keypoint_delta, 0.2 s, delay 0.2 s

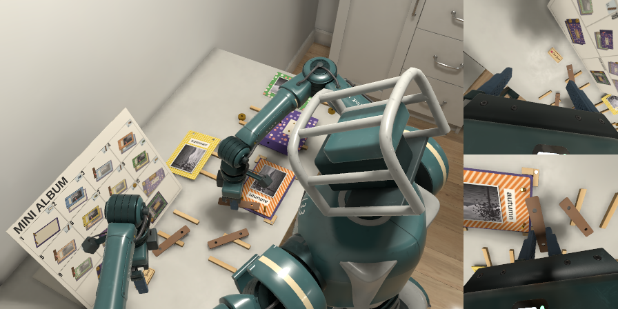R 5 1087 727, 2 100 -1, -17 0 -99, 21. L -201 964 482, 0 100 -1, -13 1 99, 110. Base. Camera 1149, 0 77 63, 100 0 0

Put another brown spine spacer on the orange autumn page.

R521502481498501477493501522 L500500500 B500500500
